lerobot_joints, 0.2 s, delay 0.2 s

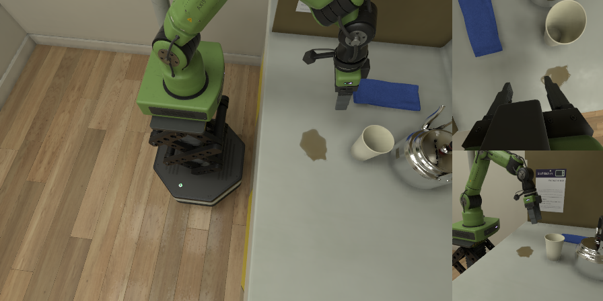R joints 11 26 4 99 0 39 -7, 480 -63 140, 27 -1 -96, -3 -100 1, 68. Torso joints 228. Camera 215 -497 706, -4 37 -93, 99 12 0
{"j1.pos": 11.4, "j2.pos": 26.3, "j3.pos": 3.7, "j4.pos": 99.2, "j5.pos": 0.0, "j6.pos": 38.9, "j7.pos": -7.0, "grip.pos": 72, "t1.pos": 228.0}

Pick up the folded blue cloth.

{"j1.pos": 3.6, "j2.pos": 37.7, "j3.pos": 5.2, "j4.pos": 83.8, "j5.pos": 5.2, "j6.pos": 37.2, "j7.pos": -2.0, "grip.pos": 66, "t1.pos": 228.0}
